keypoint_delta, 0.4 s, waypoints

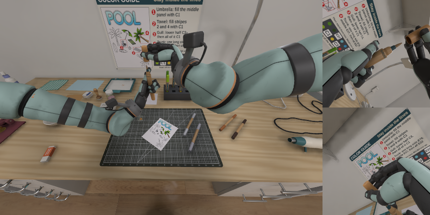R -39 93 307, -95 3 32, 31 -10 94, 7, tips 13 28 104, 20 47 105, 6 47 105. L 8 184 307, 90 -43 -4, -1 7 -100, 0, tips 55 -80 66, 19 -39 48, 4 -38 45. Base. Head 0 23. Camera 430, 0 69 72, 100 0 0

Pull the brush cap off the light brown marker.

R500497499502498507497500494t502515495i499494498m499493497 L500500500t499500501i500498498m500497499 B500500500
